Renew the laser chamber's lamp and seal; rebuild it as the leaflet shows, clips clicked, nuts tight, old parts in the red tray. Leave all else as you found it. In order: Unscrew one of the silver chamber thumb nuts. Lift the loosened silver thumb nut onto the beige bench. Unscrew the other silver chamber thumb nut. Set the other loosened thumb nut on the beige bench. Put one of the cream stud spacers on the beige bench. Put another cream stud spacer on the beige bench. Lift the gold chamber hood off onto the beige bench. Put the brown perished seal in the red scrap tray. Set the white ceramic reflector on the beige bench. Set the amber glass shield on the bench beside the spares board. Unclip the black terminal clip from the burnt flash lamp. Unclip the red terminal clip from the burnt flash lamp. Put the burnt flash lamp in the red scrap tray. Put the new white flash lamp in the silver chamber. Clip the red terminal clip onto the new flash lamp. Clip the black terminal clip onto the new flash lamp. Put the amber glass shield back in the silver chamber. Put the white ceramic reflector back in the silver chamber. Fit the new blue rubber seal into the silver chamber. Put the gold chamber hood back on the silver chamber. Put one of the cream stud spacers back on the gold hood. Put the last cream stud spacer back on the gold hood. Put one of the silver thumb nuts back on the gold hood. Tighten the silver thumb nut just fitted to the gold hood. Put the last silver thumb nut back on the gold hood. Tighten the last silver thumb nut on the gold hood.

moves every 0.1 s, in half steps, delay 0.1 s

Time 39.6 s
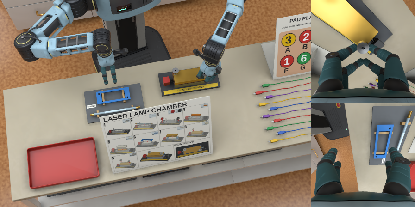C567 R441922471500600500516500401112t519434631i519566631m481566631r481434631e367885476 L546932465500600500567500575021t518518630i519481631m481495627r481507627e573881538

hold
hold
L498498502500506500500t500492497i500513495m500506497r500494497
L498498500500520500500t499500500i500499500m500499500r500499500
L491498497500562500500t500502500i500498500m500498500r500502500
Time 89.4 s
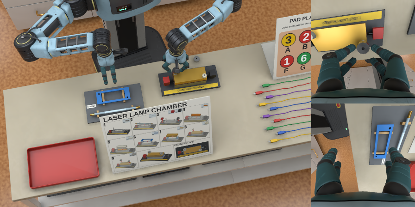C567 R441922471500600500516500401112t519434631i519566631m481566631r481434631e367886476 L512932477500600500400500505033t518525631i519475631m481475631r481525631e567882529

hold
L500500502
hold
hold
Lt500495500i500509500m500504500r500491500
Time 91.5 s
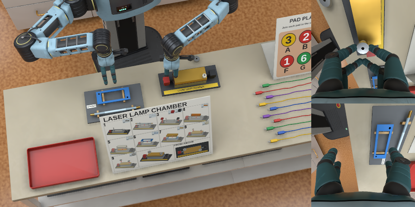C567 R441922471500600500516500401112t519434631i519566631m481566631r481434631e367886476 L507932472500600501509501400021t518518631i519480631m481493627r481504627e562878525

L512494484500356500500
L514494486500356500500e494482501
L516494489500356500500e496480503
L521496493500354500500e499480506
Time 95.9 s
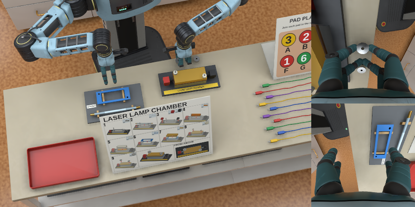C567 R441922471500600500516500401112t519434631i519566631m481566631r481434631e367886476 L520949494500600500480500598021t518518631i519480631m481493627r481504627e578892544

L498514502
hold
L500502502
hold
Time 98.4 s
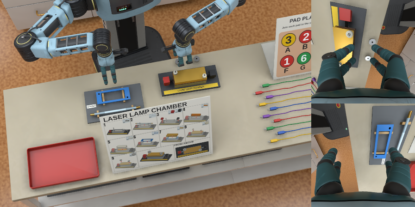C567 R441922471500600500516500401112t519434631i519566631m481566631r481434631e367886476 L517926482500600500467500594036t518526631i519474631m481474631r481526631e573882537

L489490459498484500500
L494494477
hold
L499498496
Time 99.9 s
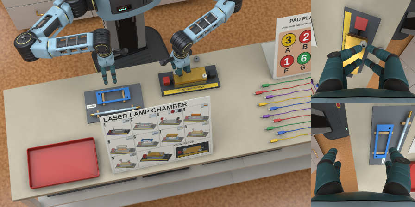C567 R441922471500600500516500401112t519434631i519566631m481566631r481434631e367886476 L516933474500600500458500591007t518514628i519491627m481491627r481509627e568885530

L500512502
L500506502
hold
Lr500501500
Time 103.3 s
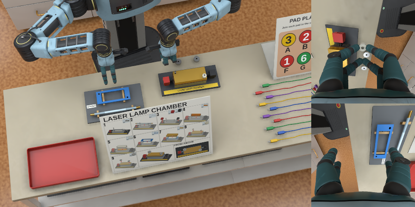C567 R441922471500600500516500401112t519434631i519566631m481566631r481434631e367886476 L501935488501600500476500597012t518513630i519485631m481493628r481504628e566886528

L491592509500512502500
L497564505e502522500
L500540502e500510500
L500522502e498506498
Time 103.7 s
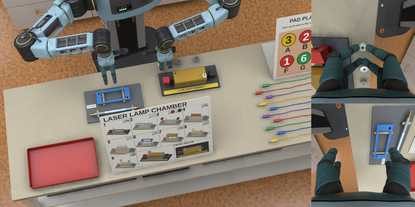C567 R441922471500600500516500401112t519434631i519566631m481566631r481434631e367886476 L499949489500600500482500598012t518513630i519485631m481493628r481504628e566891527

L500512502
hold
hold
hold
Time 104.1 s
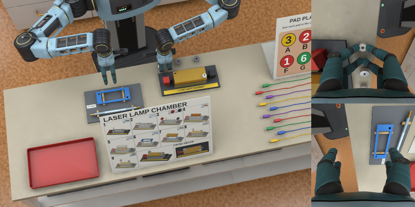C567 R441922471500600500516500401112t519434631i519566631m481566631r481434631e367886476 L499952489500600500482500598012t518513630i519485631m481493628r481504628e566891527

hold
Lt500495499i500509497m500505498r500495498
Lt500501500i500500499m500501500r500501500
L500498502t500502500i500498500m500498500r500502500
Lt500504500i500496500m500496500r500504500
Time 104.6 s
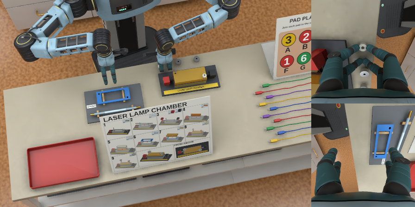C567 R441922471500600500516500401112t519434631i519566631m481566631r481434631e367886476 L499952489500600500482500598014t518515631i519484631m481492629r481506629e566892527

Lt500507500i500493500m500490501r500511501
Lm500490502r500513502
Li500497500m500491502r500511502
Lm500494501r500507501
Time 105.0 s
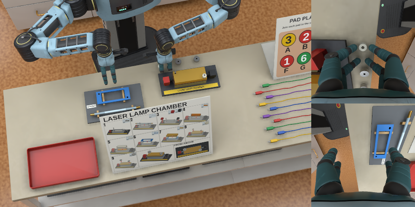C567 R441922471500600500516500401112t519434631i519566631m481566631r481434631e367886476 L499952489500600500482500598026t518521631i519478631m481485630r481514630e566891527

L500496502
L500492502
L500482502m500499500
L500466502r500501500
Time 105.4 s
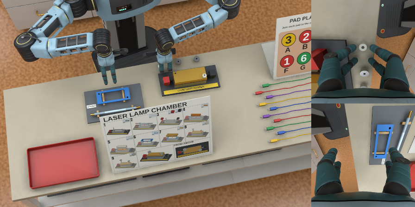C567 R441922471500600500516500401112t519434631i519566631m481566631r481434631e367886476 L499951489500600500482500598028t518522631i519477631m481479631r481521631e566891527

L502440502
L502410502500496500500
L515394495500492500500
L539396488500488500500
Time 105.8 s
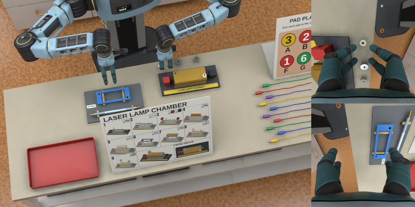C567 R441922471500600500516500401112t519434631i519566631m481566631r481434631e367886476 L500941489500600500481500598028t518522631i519477631m481479631r481522631e566886528

L569416475500486500500
L598442464500486500500
L617464457500486500500
L626480453500486498500
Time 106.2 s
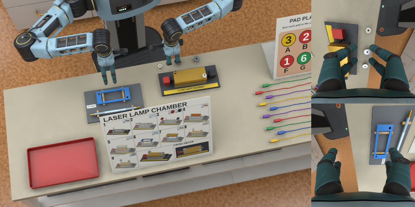C567 R441922471500600500516500401112t519434631i519566631m481566631r481434631e367886476 L509928486500600500475500597028t518522631i519477631m481479631r481522631e569883532

L630486451500484498500
L630490451500484498500e519500527
L620490454500484498500e514496522
L605492461500486498500
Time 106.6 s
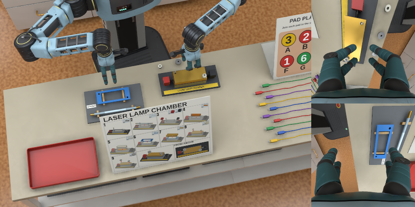C567 R441922471500600500516500401112t519434631i519566631m481566631r481434631e367886476 L529925477499600500467500594028t518522631i519477631m481479631r481522631e574883539

L580494471500486498500
L556496481500490498500
L535498488500492498500
L521498493
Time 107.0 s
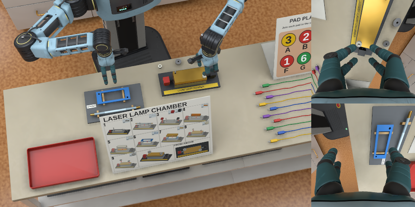C567 R441922471500600500516500401112t519434631i519566631m481566631r481434631e367886476 L544924472499600501460499592028t518522631i519477631m481479631r481522631e575883540

hold
hold
hold
hold
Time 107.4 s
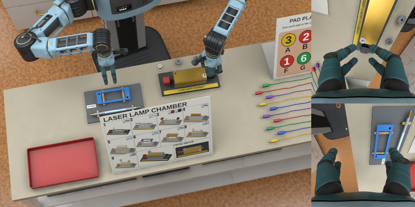C567 R441922471500600500516500401112t519434631i519566631m481566631r481434631e367886476 L547924471500600500458500591028t518522631i519477631m481479631r481522631e575883540

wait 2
L500516502
L500532502
L500550502
L498554502
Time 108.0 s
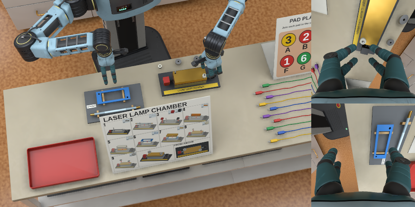C567 R441922471500600500516500401112t519434631i519566631m481566631r481434631e367886476 L547927470500600500458500591028t518522631i519477631m481479631r481522631e575884540

L498548502
L498536502
L500522502
L500512502
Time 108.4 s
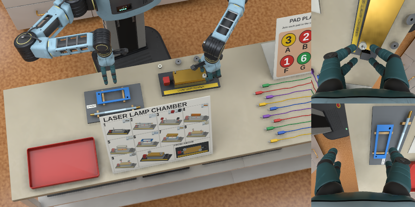C567 R441922471500600500516500401112t519434631i519566631m481566631r481434631e367886476 L547935471500600501458500591028t518522631i519477631m481479631r481522631e576887541

L500506502
hold
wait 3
Lt500496500i500505500m500504500r500496500
hold
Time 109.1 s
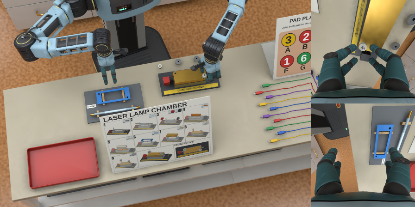C567 R441922471500600500516500401112t519434631i519566631m481566631r481434631e367886476 L547936471500600500458499591028t518522631i519477631m481479631r481522631e576888541

Lt500496500m500504500r500496500
Lt500496500i500505500m500504500r500496500
Lt500496500m500504500r500496500
Lt500496500i500504500m500504500r500496500
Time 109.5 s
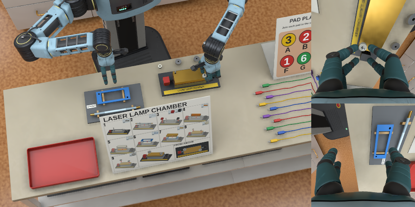C567 R441922471500600500516500401112t519434631i519566631m481566631r481434631e367886476 L547936471500600501458499591019t518518631i519483631m481483631r481518631e576888541

Lt500496500i500505500m500504500r500496500
Lt500501500i500499500m500504500r500496500
Lt500499500i500502499m500501500r500499500
Lt500495499i500508497m500505498r500494498
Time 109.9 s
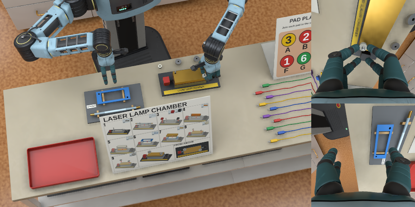C567 R441922471500600500516500401112t519434631i519566631m481566631r481434631e367886476 L547936471500600500458499591015t518516631i519485632m481488631r481513631e576888541

Lt500491497i500515494m500511495r500489495
Lt500489496i500517493m500513494r500487494
hold
Lt500489496i500517493m500509496r500491496
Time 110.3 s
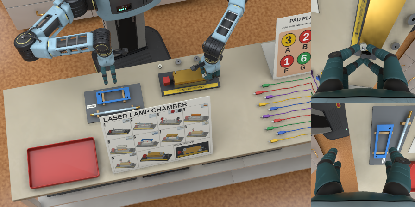C567 R441922471500600500516500401112t519434631i519566631m481566631r481434631e367886476 L547936471500600500458499591012t518515631i519486631m481494628r481506628e576888541

L500490502
L500474502
L500452502
L499432506498504498500
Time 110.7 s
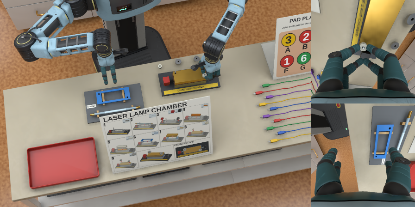C567 R441922471500600500516500401112t519434631i519566631m481566631r481434631e367886476 L547934471500600501458499591012t518514631i519486631m481494628r481506628e576887541

L502432524498510500500
L508450551500514500500
L517476582500516500500
L523502608500516500500
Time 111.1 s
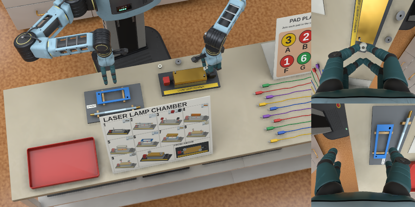C567 R441922471500600500516500401112t519434631i519566631m481566631r481434631e367886476 L548924475500600499463501593012t518514631i519486631m481494628r481506628e577884543

L525528618502518500500
R500498502500500500500 L523554616502518500500
L518580596502518500500
L511602567502518502500e513530571
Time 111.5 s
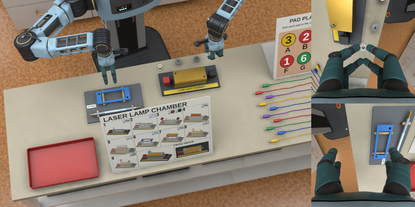C567 R441922471500600500516500401112t519434631i519566631m481566631r481434631e367886476 L552929493501600499472502596012t518514631i519486631m481494628r481506628e583887559

R498500502 L507608541502516502500e507528545
L501598520502514502500e503522520
L499576508502510500500
L499552504
